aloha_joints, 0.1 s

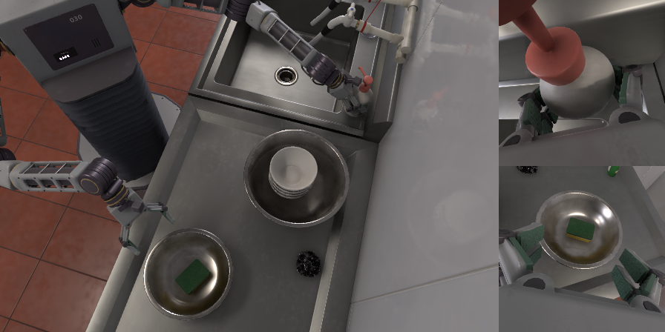R joints 63 23 -56 89 -143 73 35, 756 -29 169, 67 21 -71, 30 -96 0, 112. L joints 21 64 -11 74 -152 63 54, 612 806 58, 40 59 -70, 83 -56 0, 81. Torso joints 256. Camera 1101 89 1226, -35 19 -92, 48 88 0
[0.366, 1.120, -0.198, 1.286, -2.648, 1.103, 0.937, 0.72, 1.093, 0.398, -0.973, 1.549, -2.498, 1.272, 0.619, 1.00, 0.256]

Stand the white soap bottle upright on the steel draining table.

[0.325, 1.164, -0.167, 1.360, -2.619, 1.145, 0.961, 0.65, 1.092, 0.400, -0.972, 1.553, -2.498, 1.272, 0.619, 1.00, 0.256]
